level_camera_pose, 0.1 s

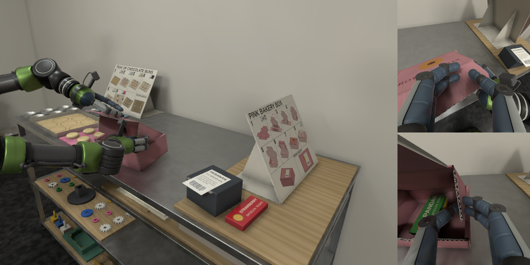R -190 348 839, 46 19 87, 88 1 -47, 0, tips 0 -10 144, 12 4 143, -12 7 144. L -266 247 829, 77 55 32, 39 0 -92, 15, tips 0 17 145, 12 -15 146, -12 -14 145. Base. Camera 463, 1 35 94, 100 -2 0
R453587460546519587588501453000t500500500i500500500m500500500 L433562457577555532539500408015t500500500i500500500m500500500 B500500500

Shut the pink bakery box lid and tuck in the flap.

R453587460546519587588500453000t500517492i500476485m500491494 L433568458587539530532500405016m500498502
